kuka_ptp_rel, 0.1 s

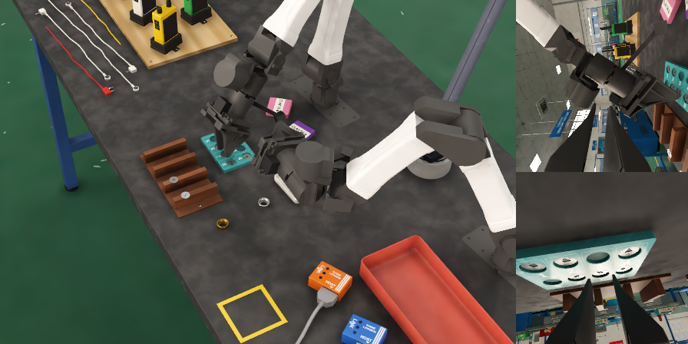R joints 6 -12 145 8 92 5, 361 -273 872, 63 3 -78, -1 100 3, 26. L joints 40 28 115 -56 33 74, 319 -128 1023, -11 -99 3, 31 -7 -95, 16. Camera 1095 893 2207, -40 -57 -71, -82 57 1

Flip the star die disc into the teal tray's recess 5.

R: PTP_REL {A1 0.00, A2 -0.28, A3 -1.23, A4 2.24, A5 0.00, A6 0.00}
L: PTP_REL {A1 0.00, A2 0.00, A3 0.02, A4 0.00, A5 0.05, A6 -1.93}
